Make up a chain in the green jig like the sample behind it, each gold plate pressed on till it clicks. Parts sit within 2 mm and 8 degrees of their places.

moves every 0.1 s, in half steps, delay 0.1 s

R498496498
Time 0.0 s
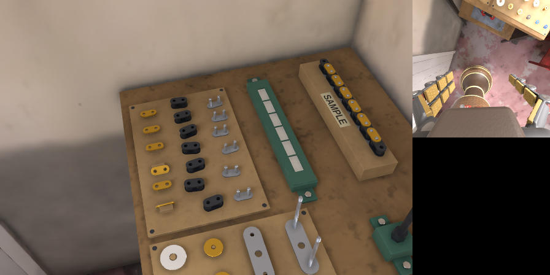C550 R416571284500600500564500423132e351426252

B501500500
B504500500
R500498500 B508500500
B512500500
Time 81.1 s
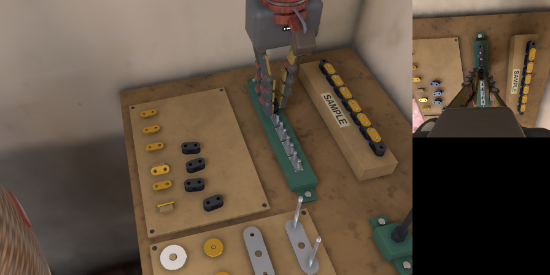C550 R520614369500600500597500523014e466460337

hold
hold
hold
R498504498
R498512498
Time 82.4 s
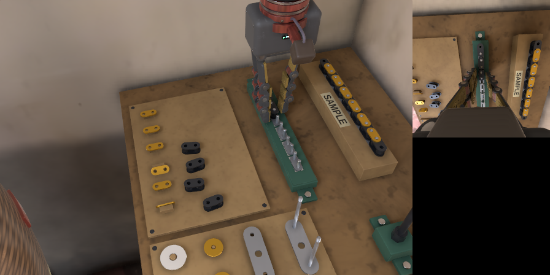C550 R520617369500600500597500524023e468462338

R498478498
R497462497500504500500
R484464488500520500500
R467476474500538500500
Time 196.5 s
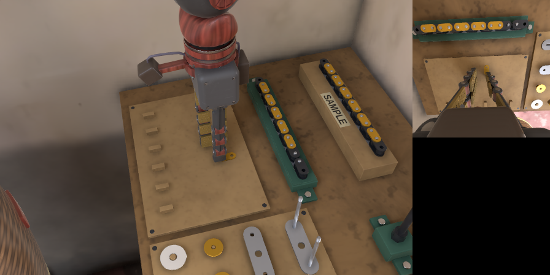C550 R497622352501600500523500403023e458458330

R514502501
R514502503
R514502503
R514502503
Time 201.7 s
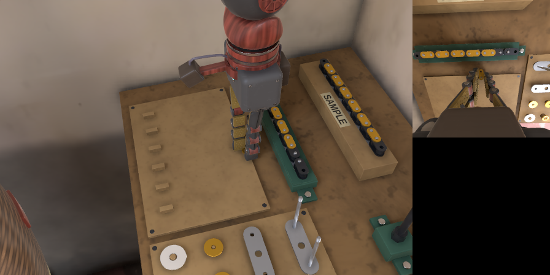C550 R509622351501600500524500403013e464461329

hold
hold
hold
hold
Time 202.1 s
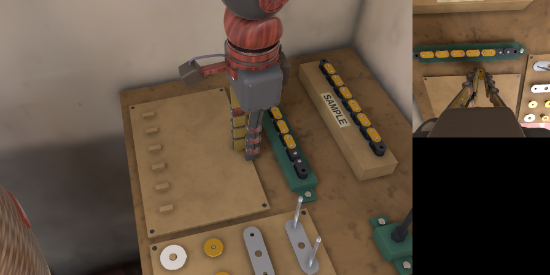C550 R509622351501600500524500403013e464461329

hold
R498498500
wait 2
R498486500
R500472498500496500500
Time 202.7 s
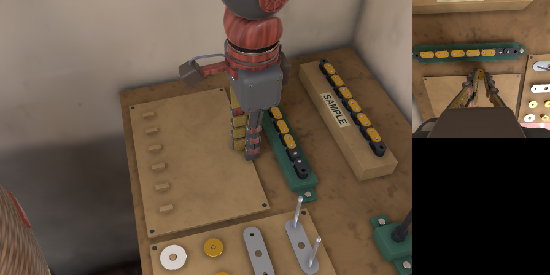C550 R509622351500600500524500403013e463461328

R509466496500478500500
R514470491500458500500
R521474486500444500500
R526476485500434500500
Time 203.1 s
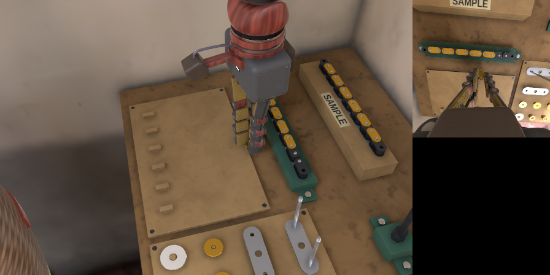C550 R512616350501600500550500413013e462457326

R530476484500424500500
R532478482500416500500
R532482482500414500500
R530486484500416498500
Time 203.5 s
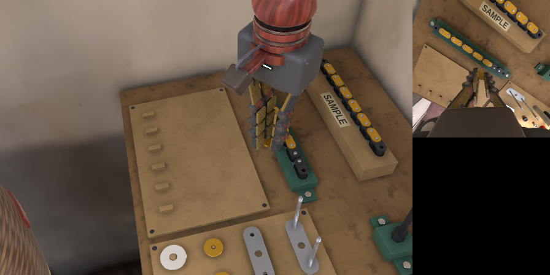C550 R519612346500600501590500457013e464456323

R528492484500420498500
R526498485500428500500
R523502489498438500500
R519504490498448498500
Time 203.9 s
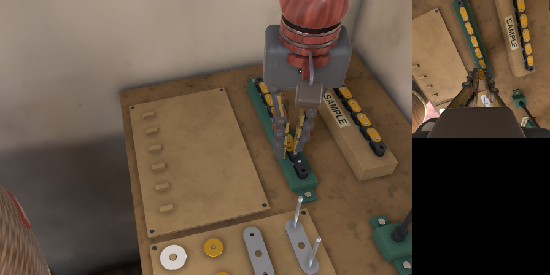C550 R524611343500600501600500505013e467458321

R510508494500468498500
R500510498
R496506499
hold
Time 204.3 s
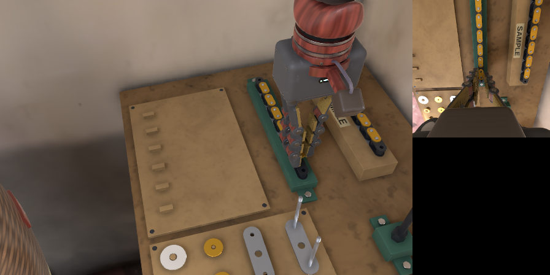C550 R527614342500600500597500524013e468460321

hold
hold
hold
R500500500
R498502500
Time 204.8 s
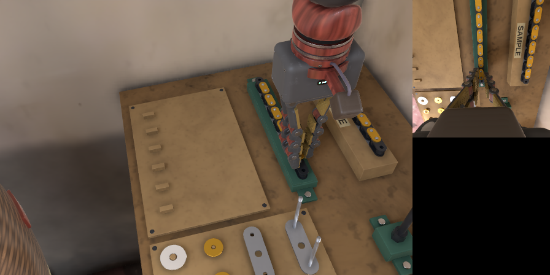C550 R527614342500600500597500524013e468460321

R498504500
R498504500
R498506500
R496508499
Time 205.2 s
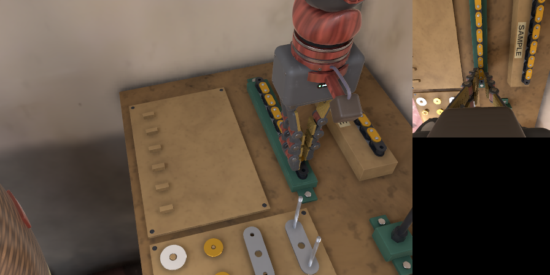C550 R527615342500600501597499524013e469461321

R496506499
R496506499
R496506499
hold
hold
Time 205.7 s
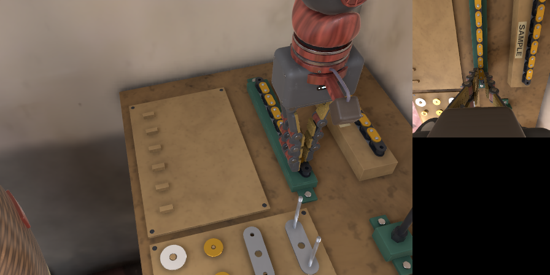C550 R527615342501600501597499524013e469461321

R496506499500500500510
R496506499500500500507
hold
hold
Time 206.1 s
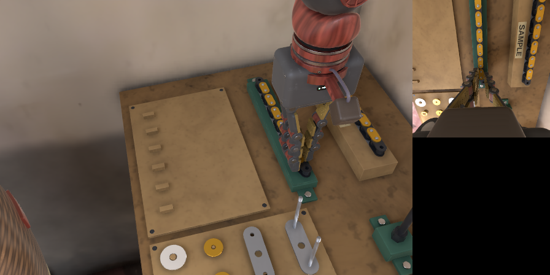C550 R527616342500600501597499524013e469461321

hold
hold
hold
hold
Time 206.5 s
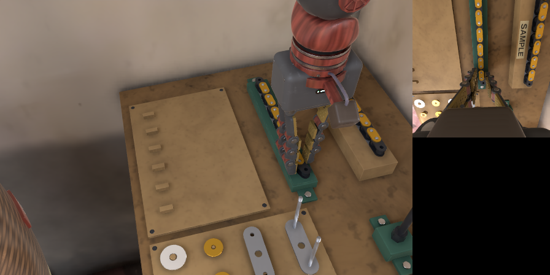C550 R527617342500600501597500524020e469462321

R498490502
R496482507
R498480510500500500490
hold
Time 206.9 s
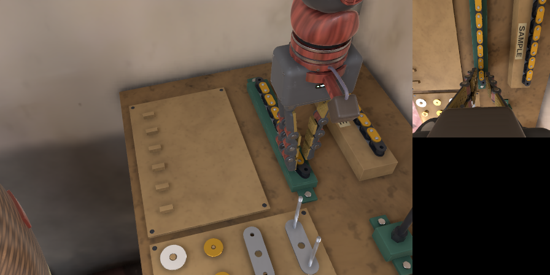C550 R526614343500600501597500524020e468460321

R498494500
hold
hold
hold
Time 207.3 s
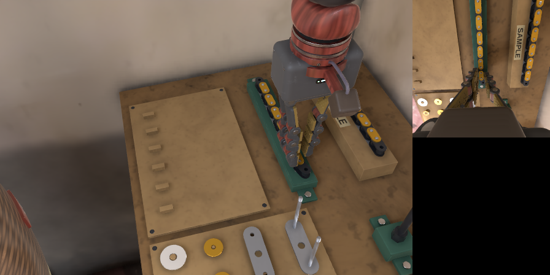C550 R526614343500600501597500524009e468460321

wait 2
R498498500
R498502500
R496508499
R494518499
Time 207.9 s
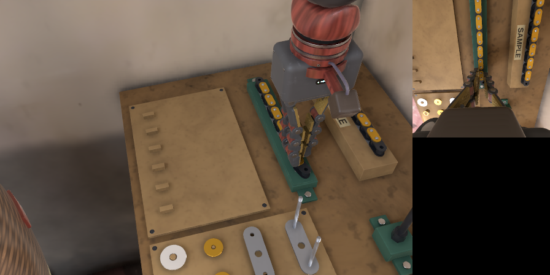C550 R526615343500600501597500524009e469461321

R492522498
R488532497
R486536497500500502497
R486538497
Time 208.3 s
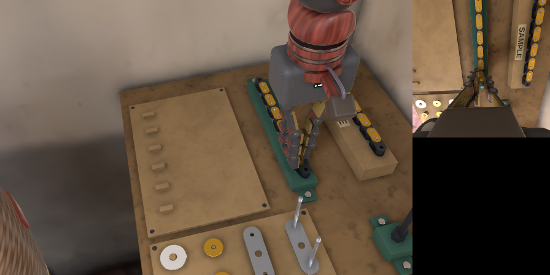C550 R526616343502600501597498524010e469462322

hold
R487538495499500504508
R490528498499500504490
R494510499500500502503
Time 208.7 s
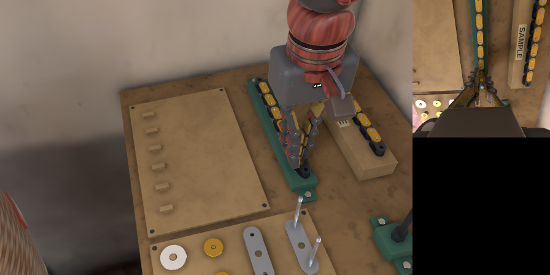C550 R526616343501600501597498524003e469462322

R498500500
hold
R494500499
hold
